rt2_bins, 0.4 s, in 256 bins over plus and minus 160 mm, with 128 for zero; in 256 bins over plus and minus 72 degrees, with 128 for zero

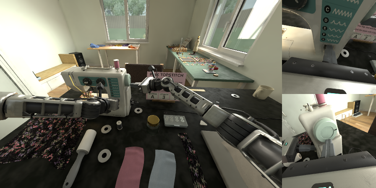R 614 108 205, 33 91 -25, 94 -34 0, 0. L 545 201 133, 87 -8 -49, -10 -100 -1, 0. Base. Head 6 34. Camera 127 7 478, 82 8 -56, 10 -99 0

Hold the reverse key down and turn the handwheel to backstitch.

0 154 128 139 128 128 128 254 128 128 128 128 128 128 254 128 128 128 128 128
